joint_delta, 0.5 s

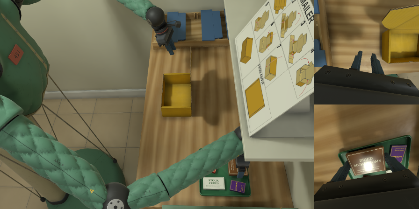R joints 44 30 -46 70 48 -89 34, 899 -305 34, 0 0 -100, -17 -98 0, 98. L joints 49 61 -70 115 56 -66 32, 704 308 146, 30 -13 -94, -39 -92 1, 27. Torso joints 859. Base. Camera 649 -811 1161, -4 61 -79, 99 -8 -12

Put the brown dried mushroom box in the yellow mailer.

R509508494513512489508494 B500500500
